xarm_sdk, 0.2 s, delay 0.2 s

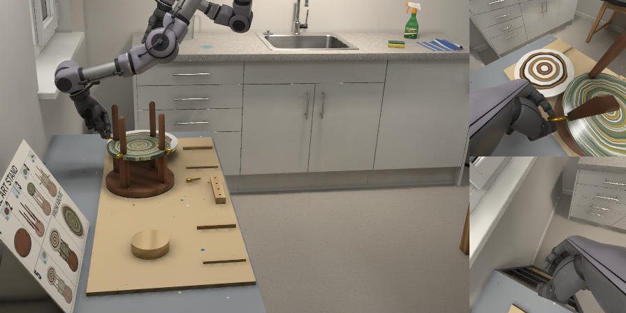R 430 -187 1144, 22 73 -65, 34 -68 -65, 27, tips 16 26 124, 22 68 126, 5 67 125, -11 40 66, -27 38 59. L 363 417 955, -42 42 -80, 6 90 44, 1, tips 16 -35 125, 21 -58 126, 5 -45 66, -12 -42 58, -28 -39 53. Base. Camera -372 2028 1629, 17 -90 -39, -98 -20 3
right.set_servo_cartesian([429.9, -186.9, 1143.7, -135.2, -23.2, 4.9])
right.set_gripper_position(235)
right.move_thumb(15.5, 25.9, 124.0)
right.move_index(22.3, 67.6, 125.5)
right.move_middle(5.0, 67.3, 125.5)
right.move_ring(-11.3, 39.9, 65.6)
right.move_little(-27.0, 37.5, 59.1)
left.set_servo_cartesian([362.8, 417.3, 955.2, 151.2, -23.7, -171.3])
left.set_gripper_position(13)
left.move_thumb(15.6, -34.6, 124.9)
left.move_index(21.3, -57.5, 126.0)
left.move_middle(5.0, -44.5, 65.7)
left.move_ring(-11.6, -41.7, 57.5)
left.move_little(-27.5, -39.2, 53.0)
base.move(0.0, 0.0, 0.0)

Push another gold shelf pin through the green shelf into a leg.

right.set_gripper_position(237)
right.move_thumb(15.4, 25.3, 124.5)
right.move_index(22.7, 67.6, 125.5)
right.move_middle(5.0, 67.7, 125.5)
right.move_ring(-11.4, 39.9, 65.7)
right.move_little(-27.4, 37.7, 58.7)
left.set_servo_cartesian([354.6, 418.6, 954.3, 151.2, -23.7, -171.3])
left.set_gripper_position(0)
left.move_thumb(17.9, -42.6, 122.7)
left.move_index(20.3, -49.0, 123.1)
left.move_middle(5.0, -44.5, 65.8)
left.move_ring(-11.8, -41.7, 57.6)
left.move_little(-27.7, -39.2, 53.1)
base.move(-0.2, 0.2, 0.0)
